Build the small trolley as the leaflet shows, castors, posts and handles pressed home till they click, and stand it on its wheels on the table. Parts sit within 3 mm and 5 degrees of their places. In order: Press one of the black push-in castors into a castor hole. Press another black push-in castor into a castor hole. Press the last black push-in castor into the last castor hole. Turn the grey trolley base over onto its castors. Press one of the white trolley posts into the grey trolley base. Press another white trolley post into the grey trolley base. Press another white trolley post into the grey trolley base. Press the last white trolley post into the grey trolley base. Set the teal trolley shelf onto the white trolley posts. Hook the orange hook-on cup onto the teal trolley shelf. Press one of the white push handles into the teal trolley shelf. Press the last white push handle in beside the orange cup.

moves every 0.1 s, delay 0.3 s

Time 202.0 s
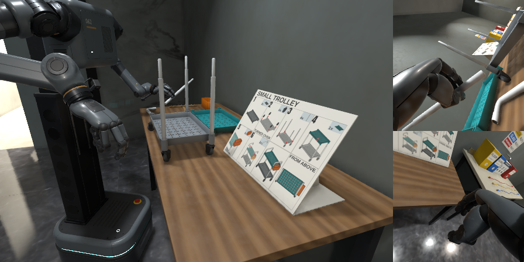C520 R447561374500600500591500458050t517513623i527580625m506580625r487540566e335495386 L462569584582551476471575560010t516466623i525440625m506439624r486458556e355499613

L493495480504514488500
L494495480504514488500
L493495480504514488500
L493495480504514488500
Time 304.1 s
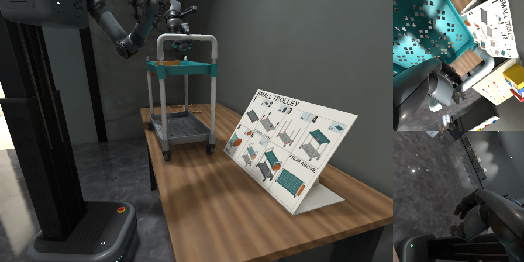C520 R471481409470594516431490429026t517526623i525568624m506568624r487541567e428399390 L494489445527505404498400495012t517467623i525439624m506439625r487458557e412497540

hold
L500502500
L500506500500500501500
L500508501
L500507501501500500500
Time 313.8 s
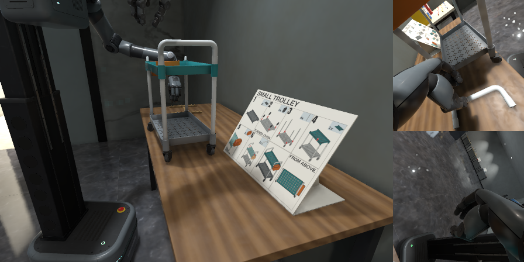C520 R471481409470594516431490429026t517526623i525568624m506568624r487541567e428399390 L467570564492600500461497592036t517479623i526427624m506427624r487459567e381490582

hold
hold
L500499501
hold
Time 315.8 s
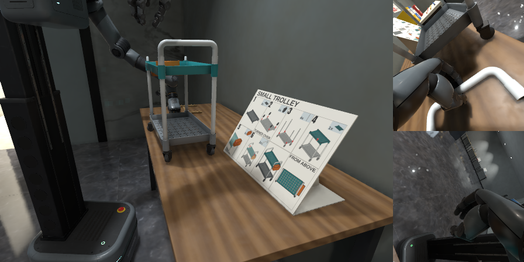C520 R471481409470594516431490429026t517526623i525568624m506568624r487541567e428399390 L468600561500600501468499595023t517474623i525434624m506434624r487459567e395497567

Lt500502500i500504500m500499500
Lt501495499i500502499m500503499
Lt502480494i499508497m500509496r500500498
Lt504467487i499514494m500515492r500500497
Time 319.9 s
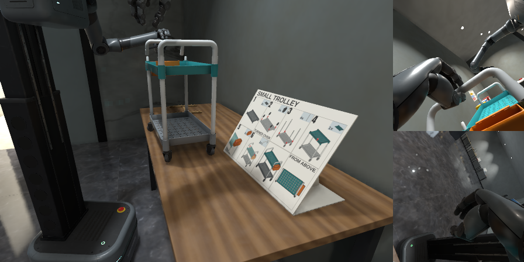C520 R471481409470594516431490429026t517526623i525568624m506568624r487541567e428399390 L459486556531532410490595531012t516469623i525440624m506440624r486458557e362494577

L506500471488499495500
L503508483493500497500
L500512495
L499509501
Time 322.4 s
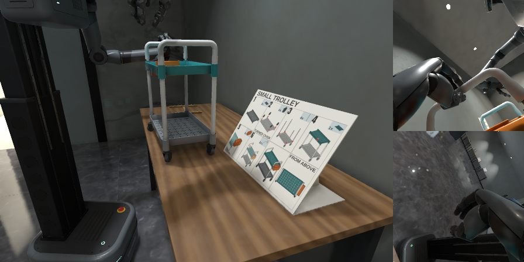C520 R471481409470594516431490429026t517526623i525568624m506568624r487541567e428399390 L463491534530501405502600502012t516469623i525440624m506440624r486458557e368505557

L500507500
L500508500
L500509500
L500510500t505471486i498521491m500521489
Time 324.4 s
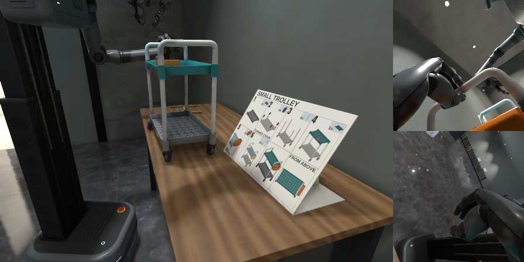C520 R471481409470594516431490429026t517526623i525568624m506568624r487541567e428399390 L463491534531503405501600503012t516469623i525440625m506440625r486458557e367505557

L499506500t504473490i499511496m500512495
L499505500t501491498i500504499m500504499
Lt500501500i500500499m500500499
Lt500501500i500499500m500499500
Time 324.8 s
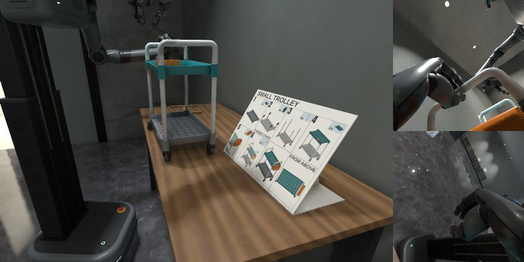C520 R471481409470594516431490429026t517526623i525568624m506568624r487541567e428399390 L463492534531503405501600503012t516469623i525440625m506439625r486458557e367505557

L501501497t500501500i500498500m500498500
Lt500502499i500498500m500498500
Lt500505500i501494500m500494500r500501502
Lt501508500i501492500m500492500r500501505
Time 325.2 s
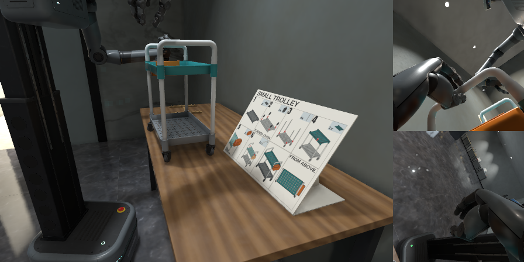C520 R471481409470594516431490429026t517526623i525568624m506568624r487541567e428399390 L463493534531503405501600503017t516471623i525438625m506438625r486458557e367505557

L499500501t501505501r500502506
Lr500501506
L499500502i500498500m500498500r500501505
L495499513t500501500i500498500
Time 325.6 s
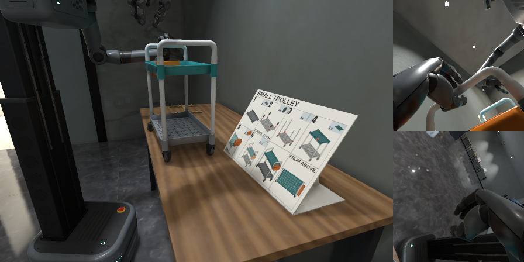C520 R471481409470594516431490429026t517526623i525568624m506568624r487541567e428399390 L463493534531503405501600503030t517477623i526431625m506431625r487459560e367505557

L491499526m500498500
L489497533
L489494536t500502500i500498500m500498500
L488485539t500505500i501495500m500495500e497492518
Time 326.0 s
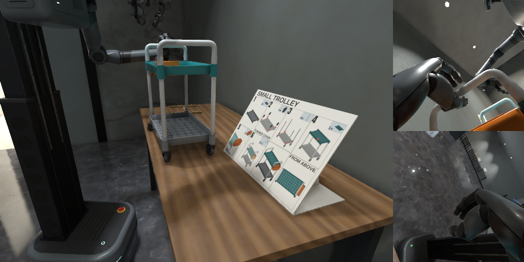C520 R471482408470594516431490429026t517526623i525568624m506568624r487541567e428399390 L461493537531503405501600504034t517479624i526428625m506428625r487460566e367505558

L487476541t500502500i500498500m500498500e495490521
L486472541t500506500i501494500m500494500e496490519
L487472539t500509500i501491500m500491500e502495509
L492482525e505500501
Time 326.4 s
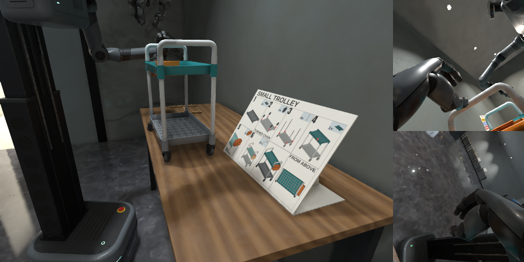C520 R471481409470594516431490429026t517526623i525568624m506568624r487541567e428399390 L457490552531503405501600504039t517481624i526425625m506425625r487460566e366502564

L497494508e503501498
Le501501499
Lt500501500
hold
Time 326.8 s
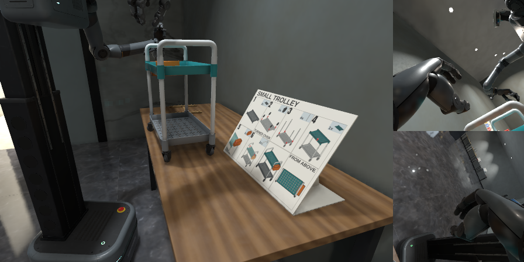C520 R471481409470594516431490429026t517526623i525568624m506568624r487541567e428399390 L452479567531504405501600504058t517490624i527416625m506416625r487460566e366500569

hold
hold
hold
hold
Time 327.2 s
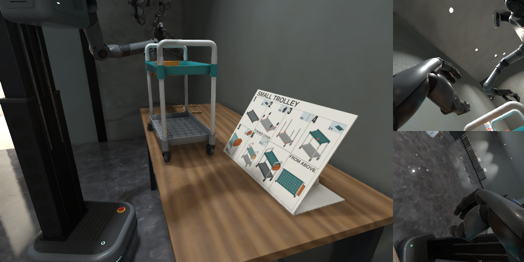C520 R471481409470594516431490429026t517526623i525568624m506568624r487541567e428399390 L452479567531503405501600504060t516491624i527415625m506415625r487460566e366500569

hold
hold
hold
hold
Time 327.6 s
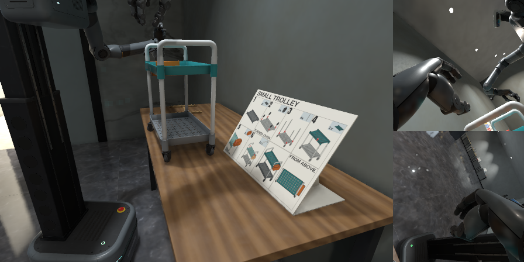C520 R471481409470594516431490429026t517526623i525568624m506568624r487541567e428399390 L452479567531503405501600504060t516491624i527415625m506415625r487460566e366500568

hold
hold
hold
hold
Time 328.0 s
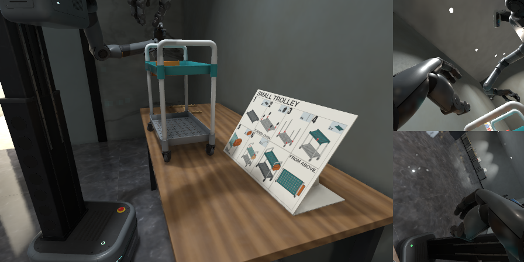C520 R471481409470594516431490429026t517526623i525568624m506568624r487541567e428399390 L452479567531503405501600504060t516491624i527415625m506415625r487460566e366500568

done
